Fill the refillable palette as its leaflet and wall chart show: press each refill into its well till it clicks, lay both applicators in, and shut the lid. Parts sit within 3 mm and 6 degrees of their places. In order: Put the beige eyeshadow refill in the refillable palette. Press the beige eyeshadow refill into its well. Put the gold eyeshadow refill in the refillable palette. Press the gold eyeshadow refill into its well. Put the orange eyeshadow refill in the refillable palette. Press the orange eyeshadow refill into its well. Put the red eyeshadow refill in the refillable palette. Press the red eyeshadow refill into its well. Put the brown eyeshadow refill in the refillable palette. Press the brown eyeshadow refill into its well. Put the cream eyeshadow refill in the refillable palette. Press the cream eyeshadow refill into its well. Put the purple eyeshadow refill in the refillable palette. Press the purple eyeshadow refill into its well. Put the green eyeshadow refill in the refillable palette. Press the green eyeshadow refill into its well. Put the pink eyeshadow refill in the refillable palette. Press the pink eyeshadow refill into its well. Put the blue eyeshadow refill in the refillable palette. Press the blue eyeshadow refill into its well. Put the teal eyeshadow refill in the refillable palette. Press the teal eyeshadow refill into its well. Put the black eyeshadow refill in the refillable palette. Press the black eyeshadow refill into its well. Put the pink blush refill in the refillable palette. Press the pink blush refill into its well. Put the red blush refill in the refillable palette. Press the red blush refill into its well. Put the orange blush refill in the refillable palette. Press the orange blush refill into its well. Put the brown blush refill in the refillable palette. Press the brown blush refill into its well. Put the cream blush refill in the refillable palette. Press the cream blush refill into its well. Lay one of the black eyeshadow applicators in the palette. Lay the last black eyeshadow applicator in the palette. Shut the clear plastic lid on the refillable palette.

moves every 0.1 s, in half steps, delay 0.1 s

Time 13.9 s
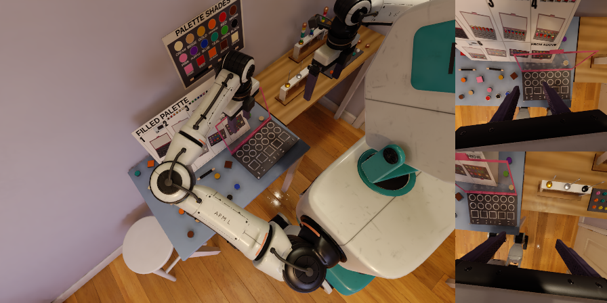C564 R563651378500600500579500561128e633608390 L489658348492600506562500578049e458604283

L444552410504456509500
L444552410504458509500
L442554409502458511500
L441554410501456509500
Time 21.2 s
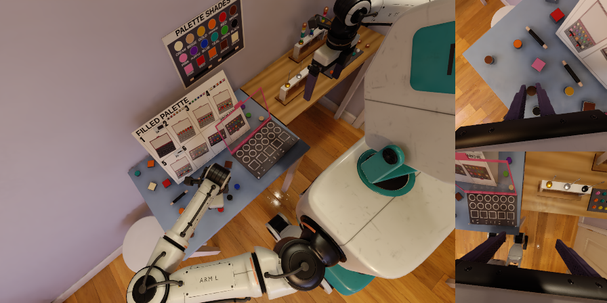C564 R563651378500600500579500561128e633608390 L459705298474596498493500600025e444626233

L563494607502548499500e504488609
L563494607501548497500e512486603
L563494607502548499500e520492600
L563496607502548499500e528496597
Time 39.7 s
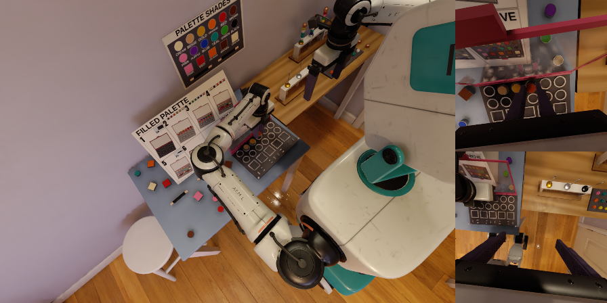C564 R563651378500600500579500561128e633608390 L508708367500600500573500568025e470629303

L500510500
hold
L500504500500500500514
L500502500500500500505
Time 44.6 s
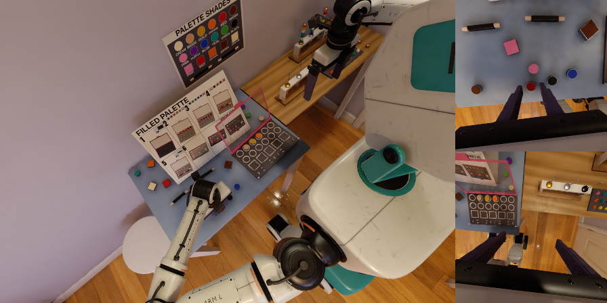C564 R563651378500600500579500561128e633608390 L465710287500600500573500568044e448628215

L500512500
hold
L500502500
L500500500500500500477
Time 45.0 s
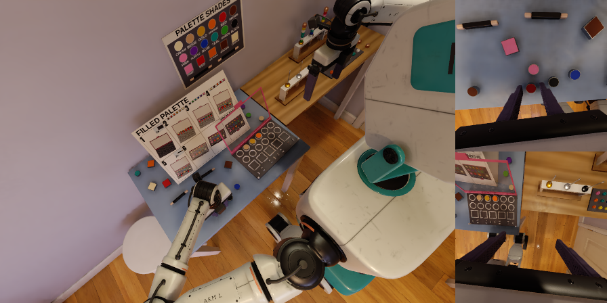C564 R563651378500600500579500561128e633608390 L465713287500600500573500568044e448629215

hold
hold
hold
hold
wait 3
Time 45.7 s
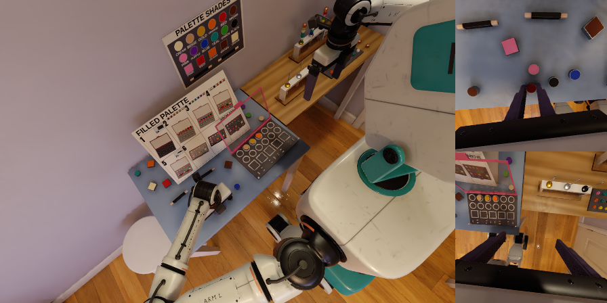C564 R563651378500600500579500561128e633608390 L465713287500600500573500568025e448629215

hold
L500500500500500500495
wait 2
L500486500
L503472505
L516464528
L531466556
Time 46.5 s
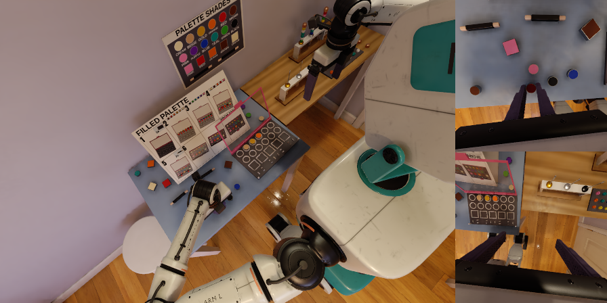C564 R563651378500600500579500561128e633608390 L465710287500600500573500568025e448629215

L545476581
L554486594e479482626
L559494600e489484629
L559496600e501492625
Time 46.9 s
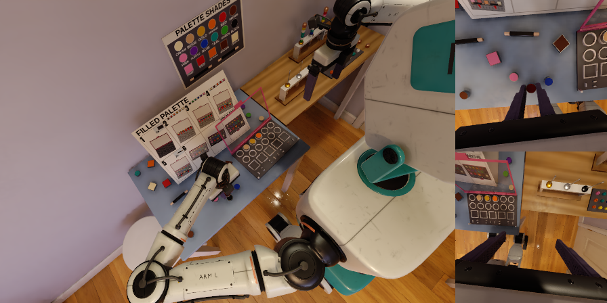C564 R563652378500600500579500561128e633608390 L474704303499600499573501568025e443625236

L560496599e512492620
L560496602
L558498603
L557498601
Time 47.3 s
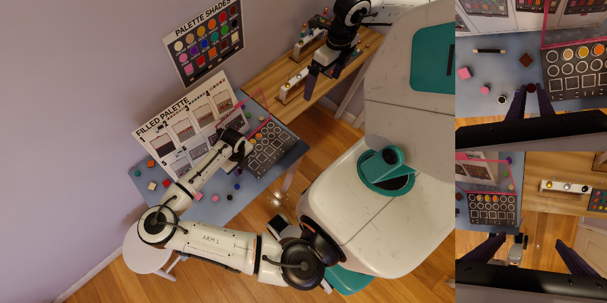C564 R563652378500600500579500561128e633608390 L487703325499600499573501569025e446624265

L559498600
L559498600e557498594
L557498601
L555498603
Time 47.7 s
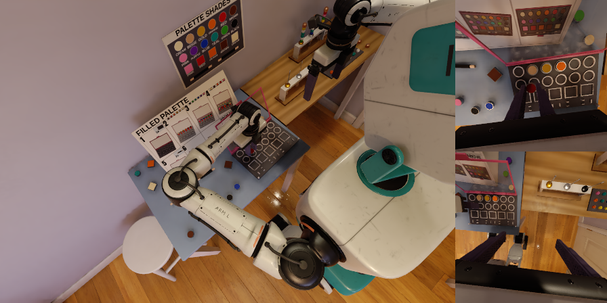C564 R563652378500600500579500561128e633608390 L500703347500600499573501569025e457624288

L554504597
L550510587
L536518567
L520520544
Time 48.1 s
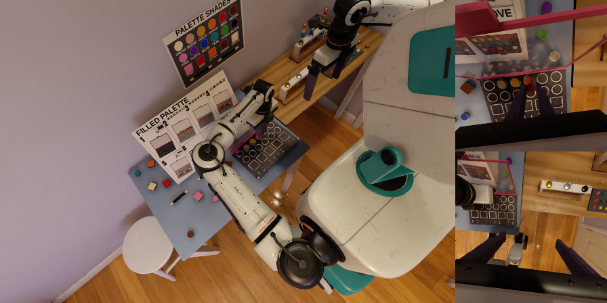C564 R563651378500600500579500561128e632609390 L513704368500600498573501569025e473627306

L506514520
hold
hold
L500500500
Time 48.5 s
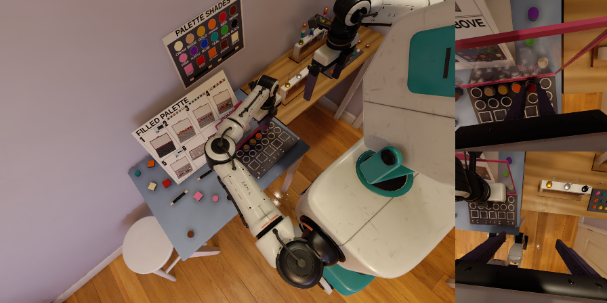C564 R563651378500600500579500561128e632609390 L515707374500600500573500568025e479630310

hold
L500504500
L500512500
L500516500
L500514500
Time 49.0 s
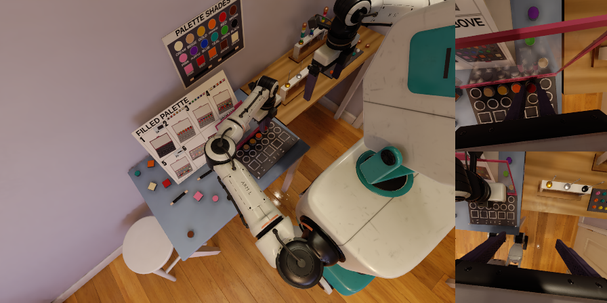C564 R563651378500600500579500561128e633609390 L515708374500600500573500568025e479630310

L500508500
hold
L498502501500500500514
L498502501500500500505
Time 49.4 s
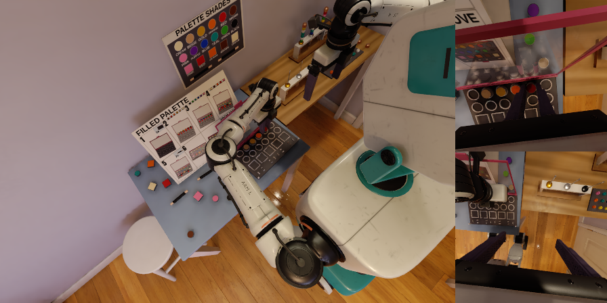C564 R563651378500600500579500561128e633609390 L516710374500600500573500568025e479631310

L500500500
hold
hold
hold
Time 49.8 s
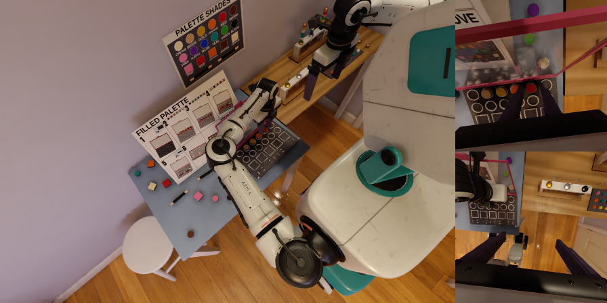C564 R563651378500600500579500561128e633609390 L516710374500600500573500568039e479632310

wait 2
L500498500
L500492500
L506490505
L517494515
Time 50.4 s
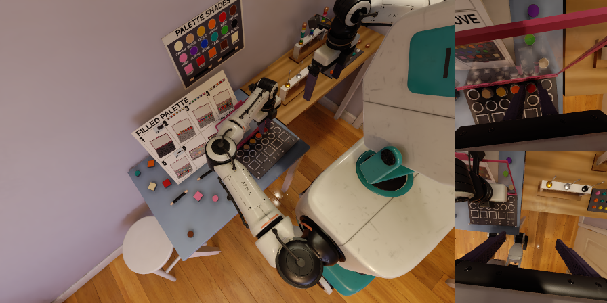C564 R563651378500600500579500561128e633609390 L515709374500600500573500568030e479631310

L521500517
L516506513
L507510507
L502512503
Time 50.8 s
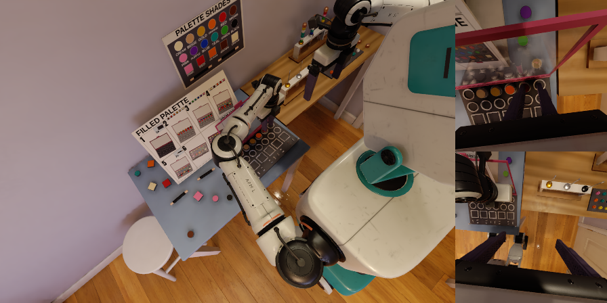C564 R563651378500600500579500561128e633609390 L519709377500600499573501569030e483632312

L501510502
hold
L500506500
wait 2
R513506515e521500495 L500492500
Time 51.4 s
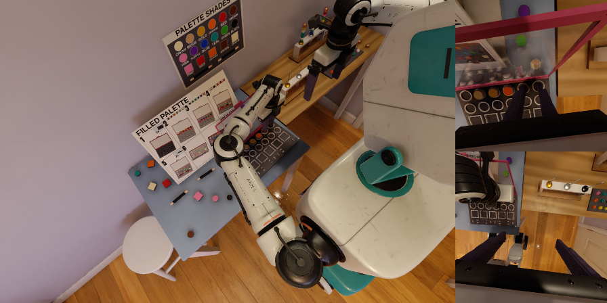C564 R563651378500600500579500561128e633609390 L519710378499600500573501568030e484632313

R528514534501500502500e541502489 L498476497502498499514
R546520556e554516487 L483466478503490501500
R556524571e561530487 L466466453505480504500
R559526576e554532487 L448476431505468507500
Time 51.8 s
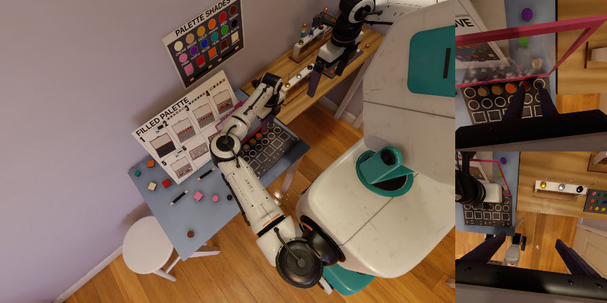C564 R569654385499600500579500561128e640610389 L518706376499600501571500571042e480630311

R557526570e544528487 L437486415506458508500
R544520554e531518489 L431494406504454509500e424474428
R529512536501500497500 L430496405504454509500e437474429
R515506519 L429498406502454511500
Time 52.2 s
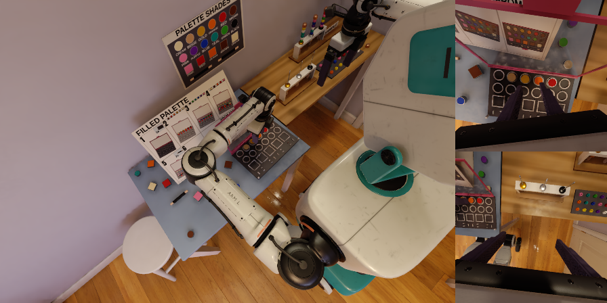C564 R580659400499600500579501561128e650616386 L505702358492600505548499588044e464624297

R505502507 L427498404501454512500
L428498401499454513500
L428498401499454513500
L429500403499454513500e467486423
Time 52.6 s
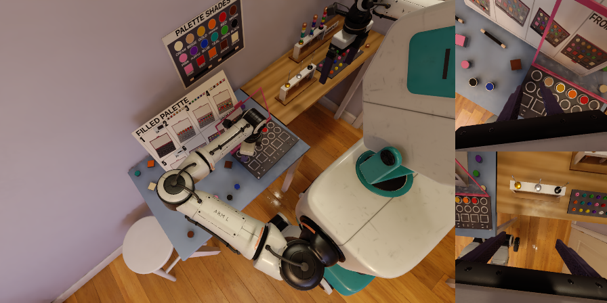C564 R582660402500600500579500561128e651617386 L490701338483598503516499599044e452621280

L426498403496454512500
L426498403496454512500
L428498401496452512500
L428498401495452513500
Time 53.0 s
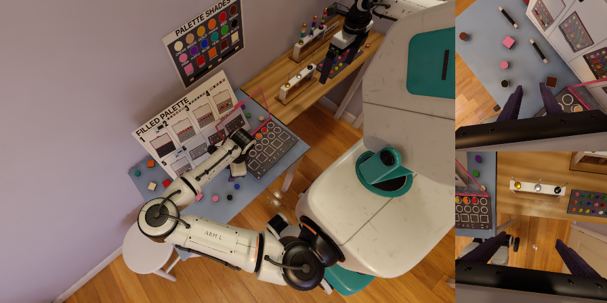C564 R582660402500600500579500561128e651617386 L474701317474597496481499598044e446619262

L428498401492454513500e489500420
L426498403491454511500e494500417
L427498404492454510500e501508420
L429500403491454511500
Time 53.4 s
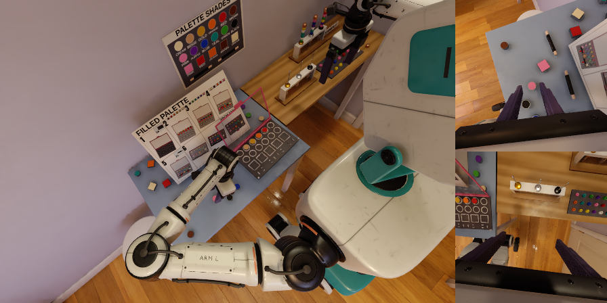C564 R582660402500600500579500561128e651617386 L459700295470594482449500586044e443620243

L430498405491454511500
L434504410491458508500
L439510418490464507500
L454516437492474506500
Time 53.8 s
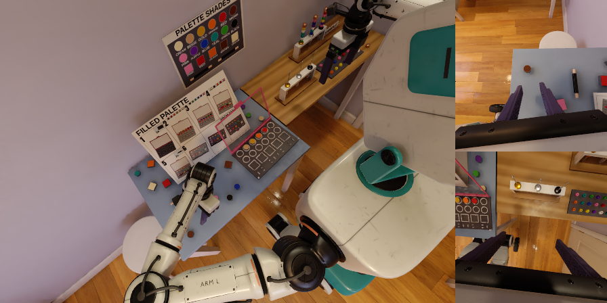C564 R582660402500600500579500561128e651617386 L444701275473590467423500564044e445624225

L470516460495486503500
L486510480497494502500
hold
hold
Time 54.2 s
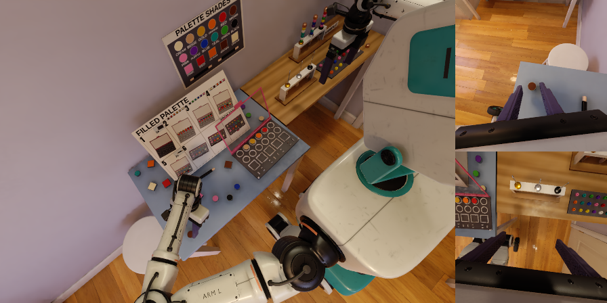C564 R582660402500600500579500561128e651617386 L437704265476588460415501553044e447627219

hold
L495518496
L490532490
L491532487
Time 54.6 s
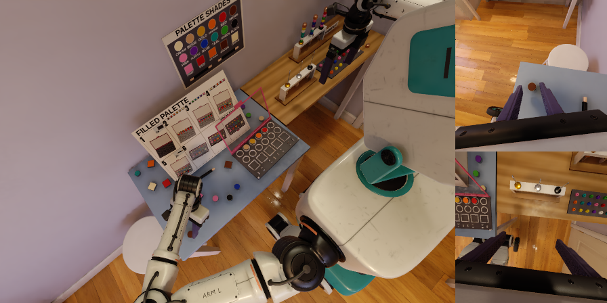C564 R582660402500600500579500561128e651617386 L437705264475588460415501553044e447627219

L492526488
L494518492
L497512495
hold
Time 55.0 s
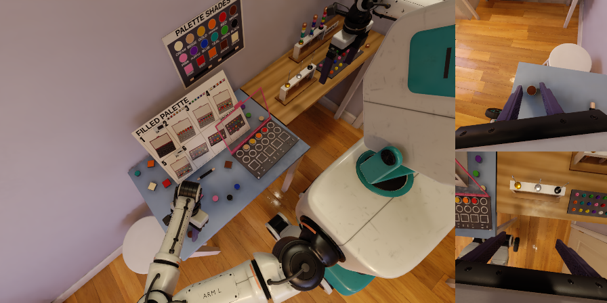C564 R582660402500600500579500561128e651617386 L435711262476588459415501553044e447629218

hold
L500500500501500502477
hold
hold
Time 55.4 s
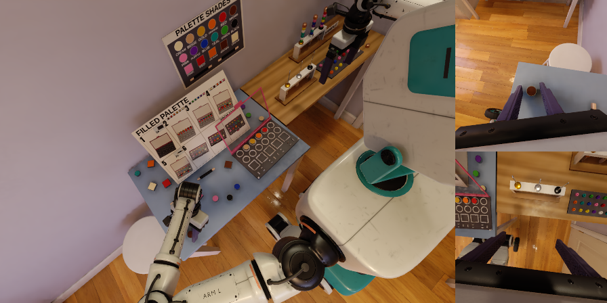C564 R582660402500600500579500561128e651617386 L435712262475588460415500553044e447629217

hold
hold
hold
L500500500499500498495
hold
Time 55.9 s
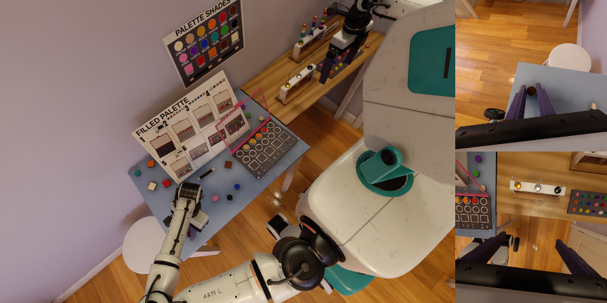C564 R582660402500600500579500561128e651617386 L435712262475588460415500553025e448629217

hold
L505488507e499490503
L510474515501502502500e497488507
L525468536500510500500e491484530
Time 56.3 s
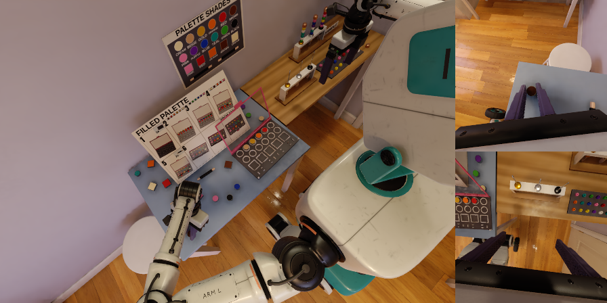C564 R582660402500600500579500561128e651617386 L435710263475588460415500553025e447628218

L541472557499520498500
L556478578500530500500
L566486590500538500500
L570494595500542500500e489482609
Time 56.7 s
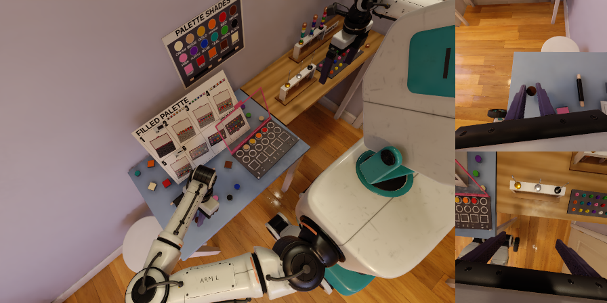C564 R582660402500600500579500561128e651617386 L445704276468588465426500567025e444624229

L569496598502544499500e500482614
L571498597501544497500e508486611
L572498599501544497500e517490610
L572498599502544499500e524494607
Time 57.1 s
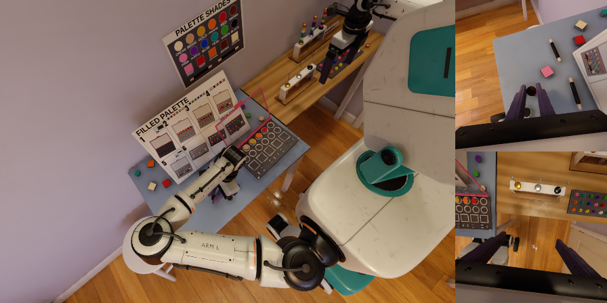C564 R582660402500600500579500561128e651617386 L460703298458588477452501588025e444621254

L572496599502544499500e533494601
L572498599502544499500e542494597
L572496599502546499500
L571496601502546499500
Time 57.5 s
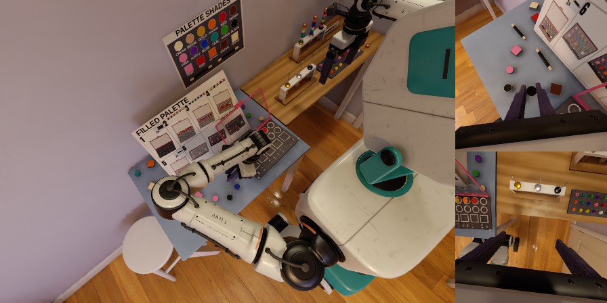C564 R582660402500600500579500561128e651617386 L478703323453588494489501599025e454619282

L573498600502544499500
L573498600500546500500e555498569
L573496600502546499500e552496559
L571496601502546499500e552498552
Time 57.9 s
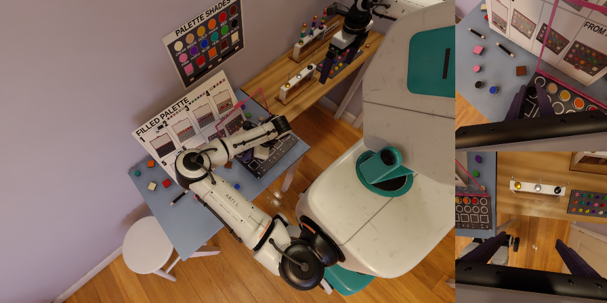C564 R582660402500600500579500561128e651617386 L492702342453588508519501598025e463620295

L571498601502546499500e554502548
L573498600502546499500e554504543
L573498600502546499500e553506539
L566502598502544499500e550510534
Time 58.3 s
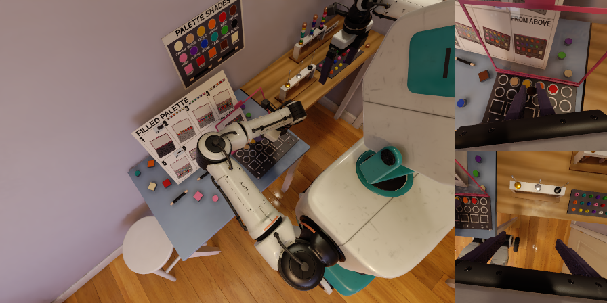C564 R582660402500600500579500561128e651617386 L509701364459588523551501586025e475620306

L561510589502540499500e546514529
L545518566502530499500
L527522542503520501500
L509514520
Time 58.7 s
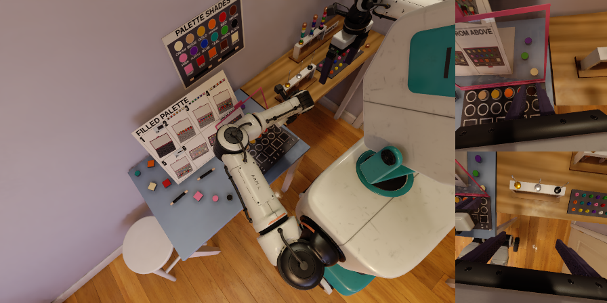C564 R582660402500600500579500561128e651617386 L521704381467589532571501570025e486623313

L502506506502502499500
hold
hold
L499506498
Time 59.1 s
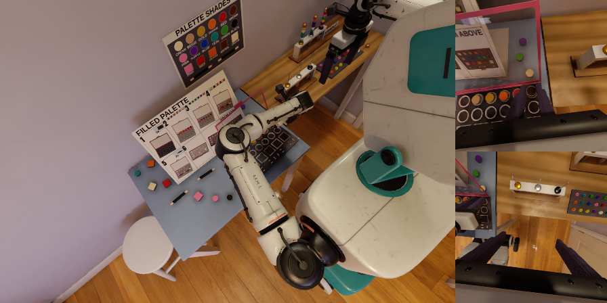C564 R582660402500600500579500561128e651617386 L521705382468588534573500568025e487625314

L501514497
L499514498
L500510500
hold
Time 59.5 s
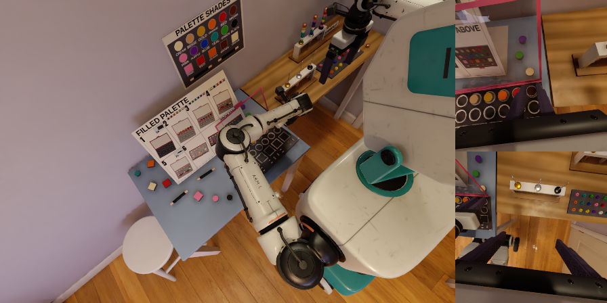C564 R582660402500600500579500561128e651617386 L521708382468588534573500568025e487626314

L500502500500500500515
L499500498500500500505
hold
L500500500
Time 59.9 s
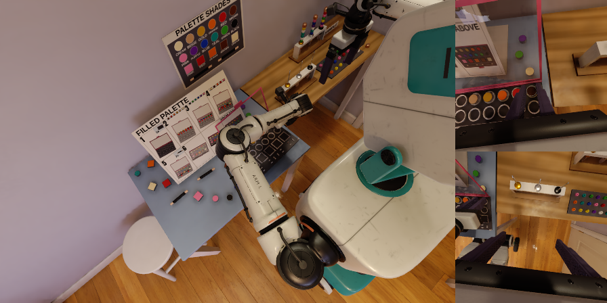C564 R582660402500600500579500561128e651617386 L521708382468588534573500568025e487626314

hold
hold
hold
L500496500
L499490498
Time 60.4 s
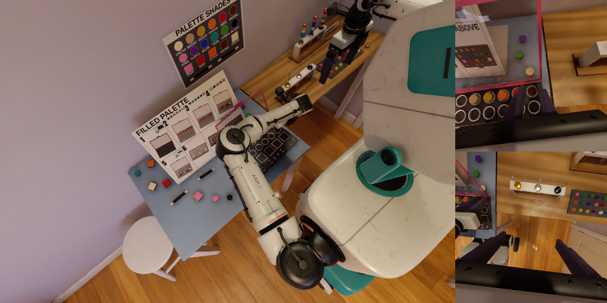C564 R582660402500600500579500561128e651617386 L521708382468588534573500568030e487626314

L487490492
L477496484
L480504485
L489508491
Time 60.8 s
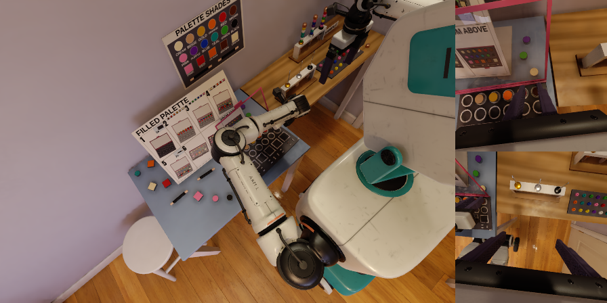C564 R582660402500600500579500561128e651617386 L518707380468588534573500568030e484625313

L495512496
L499512498
L499508498
hold
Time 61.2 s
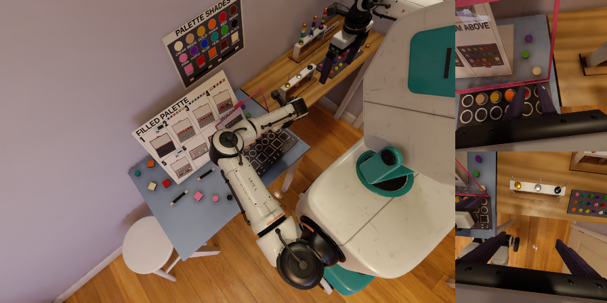C564 R582660402500600500579500561128e651617386 L517709379468588534573500569030e483626312

hold
L500492500
L497474499497500499470e498478497
L490448500496500498500e488464489
L483428500494500495500e482458484
